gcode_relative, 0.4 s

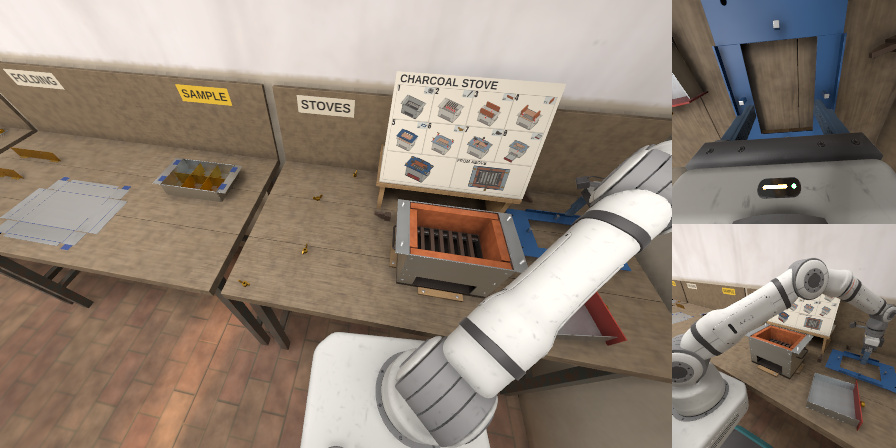R 536 -511 82, 1 1 -100, 100 -8 0, 84. Base. Camera -1 157 674, 62 6 -78, 10 -100 0

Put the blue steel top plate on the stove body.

G91 G1 X0.6 Y-1.0 Z-28.0 A-0.5 B0.5 C0.0 S84.3
